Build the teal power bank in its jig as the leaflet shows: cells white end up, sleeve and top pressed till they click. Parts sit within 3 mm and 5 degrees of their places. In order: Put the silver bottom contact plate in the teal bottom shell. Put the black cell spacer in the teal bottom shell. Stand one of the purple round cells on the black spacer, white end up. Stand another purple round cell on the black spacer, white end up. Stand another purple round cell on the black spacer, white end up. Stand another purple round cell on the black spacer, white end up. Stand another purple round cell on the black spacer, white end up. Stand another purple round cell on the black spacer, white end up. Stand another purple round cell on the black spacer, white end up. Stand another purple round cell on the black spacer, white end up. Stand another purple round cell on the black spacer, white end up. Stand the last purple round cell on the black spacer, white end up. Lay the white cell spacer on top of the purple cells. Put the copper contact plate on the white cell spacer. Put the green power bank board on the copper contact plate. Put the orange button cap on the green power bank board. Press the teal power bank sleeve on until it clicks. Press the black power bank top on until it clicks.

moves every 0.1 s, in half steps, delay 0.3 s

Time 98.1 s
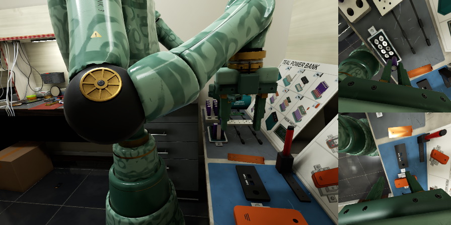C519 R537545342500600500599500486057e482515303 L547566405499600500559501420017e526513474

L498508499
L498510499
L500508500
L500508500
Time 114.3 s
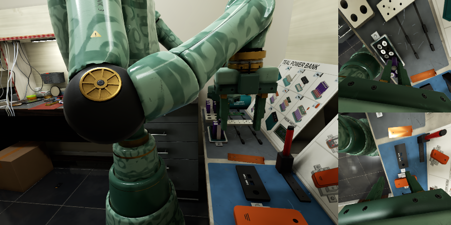C519 R537545342500600500599500486057e482515303 L548569410500600501560501420016e525514478

L500502500
L500500500
hold
hold
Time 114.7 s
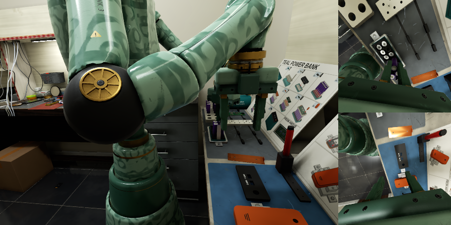C519 R537545342500600500599500486057e482515303 L547570410500600501560501420016e525515478

L500500500500500500510
L500500500500500500508
hold
hold
L499488502
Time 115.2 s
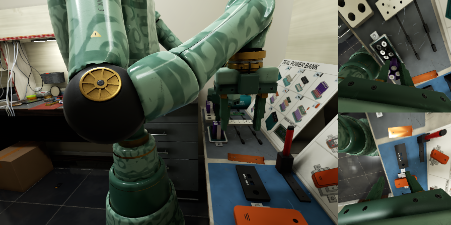C519 R537545342500600500599500486057e482515303 L547571410500600501560501420026e525515478

L500470504500498500500
L502466520500492500500
L506480548500482500500
L509492571500472500500
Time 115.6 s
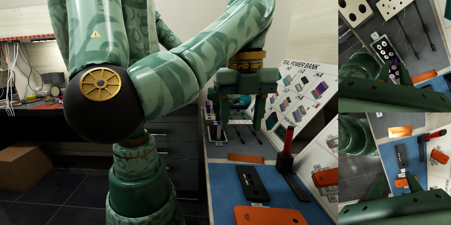C519 R537545342500600500599500486057e482515303 L547569410500600501560501420024e525514478

L512498585500466500500e483500575
L513498592500464500500e476500577
L512498594500464500500
L512500594500464500503
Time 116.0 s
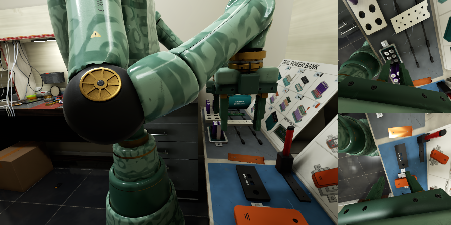C519 R537545342500600500599500486057e482515303 L549565422500600500572500431024e526512488

L513500592500464500500
L514500595500462500500
L515500593500464500500
L513500588500468500500
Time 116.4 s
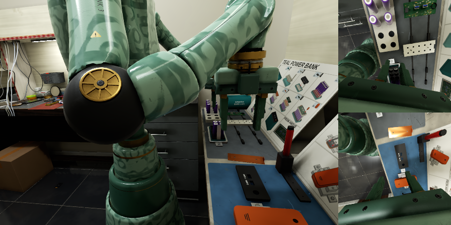C519 R537545342500600500599500486057e482515303 L552565443500600500588500453027e520511505

L509502576500472500500
L507508551500480500500
L504514528500488500500
L501516513
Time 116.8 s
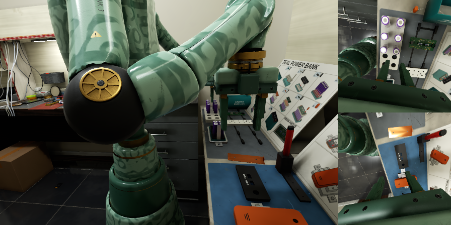C519 R537545342500600500599500486057e482515303 L555565463500600500598500478027e513506520

L501510503
L498506499
L498502499
hold
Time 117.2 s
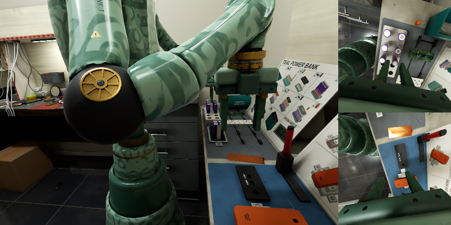C519 R537545342500600500599500486057e482515303 L556568468500600500599500486027e510505524

hold
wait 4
L500508500
L502518501
L501516503
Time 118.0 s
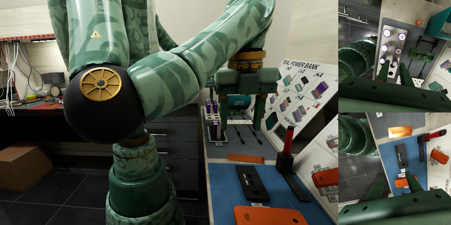C519 R537545342500600500599500486057e482515303 L556568468500600500599500486027e510506524

L499508502
hold
hold
L500500500500500500483
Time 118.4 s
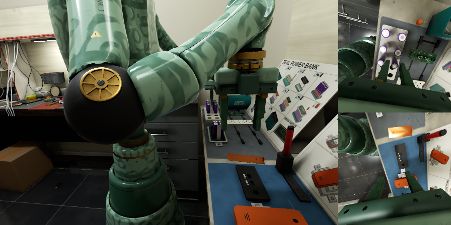C519 R537545342500600500599500486057e482515303 L556571468500600500599500486027e510507523

hold
hold
hold
L500496500
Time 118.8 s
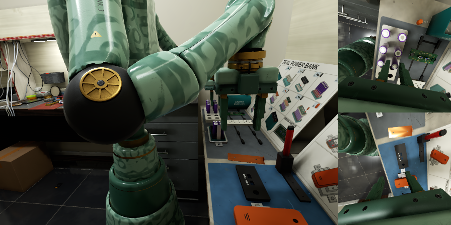C519 R537545342500600500599500486057e482515303 L556572468500600500599500486017e509507523

L500480500
L498466495500500500490
L490466468e514502487
L481472436
L476484412
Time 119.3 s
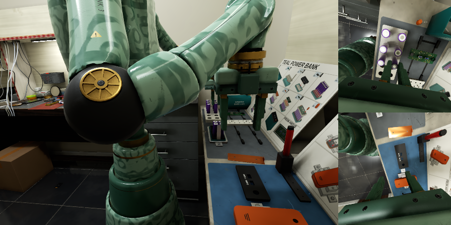C519 R537545342500600500599500486057e482515303 L557570468500600500599500486017e510506523

L473494400
L471498399
L471498399499500502500
L471498399
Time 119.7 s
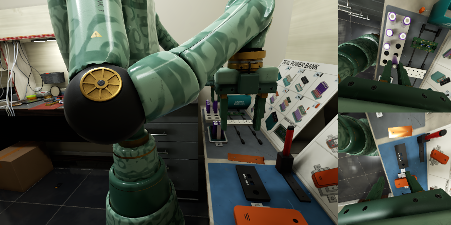C519 R537545342500600500599500486057e482515303 L553564456500600500599500486017e514508517

L473500400e518520416
L474500411
L477500425
L486502451
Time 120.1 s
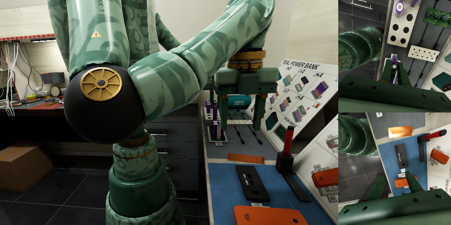C519 R537545342500600500599500486057e482515303 L548564436499600500599501486017e522512501

L492506473
L496506490
L499504497
L500502500
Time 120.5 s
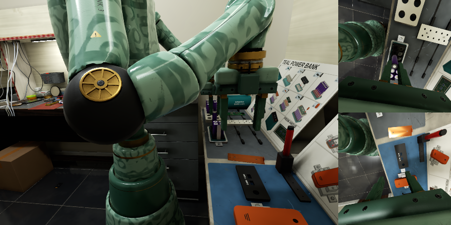C519 R537545342500600500599500486057e482515303 L542564417499600500599501486017e524515487

hold
hold
hold
hold
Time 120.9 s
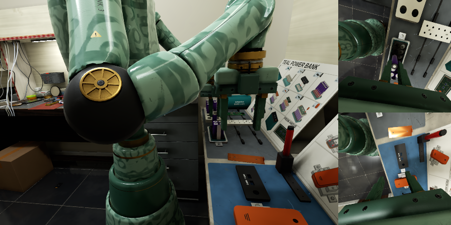C519 R537545342500600500599500486057e482515303 L542566416499600500599500486017e523515486

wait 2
L498502499
L499504497
L499508497502500501500
L499510497
L498508499
L500508500
L500510500
